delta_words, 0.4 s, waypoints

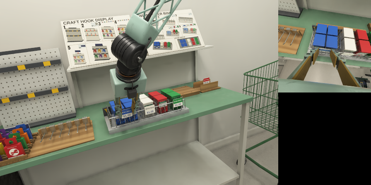R -97 317 719, -18 82 54, 95 0 32, 53. Base. Camera 425, -4 32 95, 99 12 0

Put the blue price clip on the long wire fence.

R right 1 down 13 near 3 cw 1 close 9 B500500500
